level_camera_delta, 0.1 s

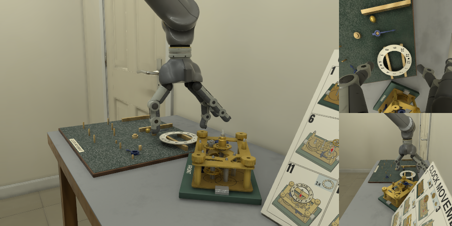R 31 202 756, 2 100 0, 95 -2 30, 116, tips 0 -70 177, 30 124 157, 0 69 179, -30 125 157. Base. Camera 267, 0 22 97, 100 -1 0

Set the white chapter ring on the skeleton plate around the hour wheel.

R499520500500500500508t500495499i500500500m500503500r500499500 B500500500
